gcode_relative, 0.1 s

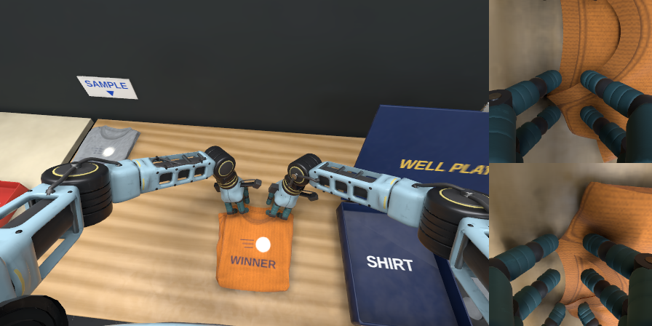R 465 -55 821, -5 25 -97, -100 0 6, 20, tips 18 -18 131, 19 18 131, -19 17 131, -19 -18 131. L 464 53 821, -6 -26 -96, -100 0 6, 15, tips 19 16 131, 19 -15 131, -19 -17 131, -19 17 131. Base. Head 6 54. Camera 126 7 1535, 58 6 -81, 10 -100 0

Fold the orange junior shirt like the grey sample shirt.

T1 G91 G1 X-1.2 Y0.4 Z0.0 A0.0 B0.0 C0.0 S12.8
T1 M100 (middle) 0.0 -1.0 0.0
T1 M100 (ring) 0.0 1.0 0.0
T2 G91 G1 X-1.1 Y0.0 Z0.0 A0.0 B0.2 C0.0 S4.7
T2 M100 (thumb) 0.0 -1.3 0.0
T2 M100 (index) 0.0 1.5 0.0
T2 M100 (middle) 0.0 1.1 0.0
T2 M100 (ring) 0.0 -1.1 0.0
